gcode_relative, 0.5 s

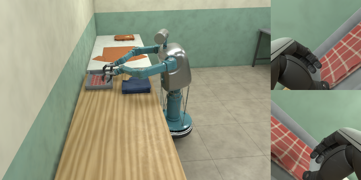R 755 -112 58, 46 0 -89, 89 0 46, 29, tips 15 25 124, 21 69 126, 4 69 125. L 754 103 56, 46 0 -89, -89 1 -46, 30, tips 15 -24 125, 21 -69 125, 4 -69 125. Base. Camera 591 2179 1018, -6 -88 -46, -100 8 -2

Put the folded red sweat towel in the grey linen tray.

T1 G91 G1 X-1.9 Y0.3 Z39.1 A-0.1 B6.8 C0.0 S29.2
T2 G91 G1 X-2.6 Y0.1 Z38.7 A0.0 B6.9 C0.1 S29.6
